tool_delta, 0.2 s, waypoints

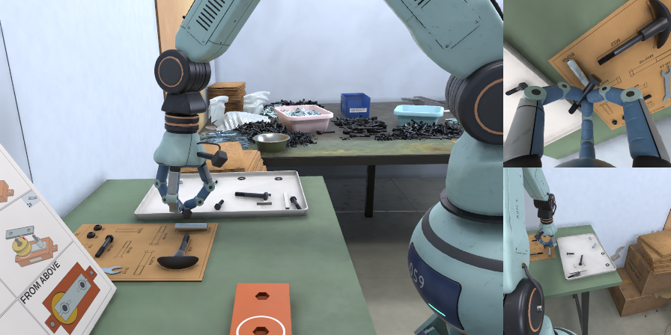R -145 308 724, -10 99 -5, -90 -12 -42, 6, tips 0 -16 133, 7 5 133, -7 5 133. Base. Camera 351, -1 30 95, 100 3 0

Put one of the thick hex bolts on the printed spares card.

R503533510500496535494t500504498i498496498m503496497
